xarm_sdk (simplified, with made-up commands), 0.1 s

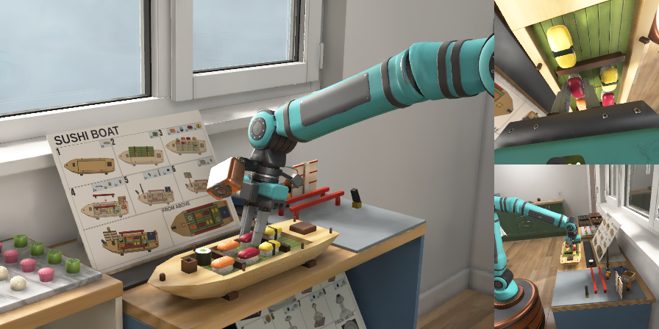R 657 125 60, -3 27 -96, -100 -10 0, 24. Camera -448 1062 596, 74 -62 -25, -64 -77 2
arm.set_servo_cartesian([657.3, 125.4, 60.0, 179.9, 16.0, -84.5])
arm.set_gripper_position(186)

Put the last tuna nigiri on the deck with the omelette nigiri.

arm.set_servo_cartesian([657.5, 125.3, 57.4, 180.0, 16.0, -84.5])
arm.set_gripper_position(181)
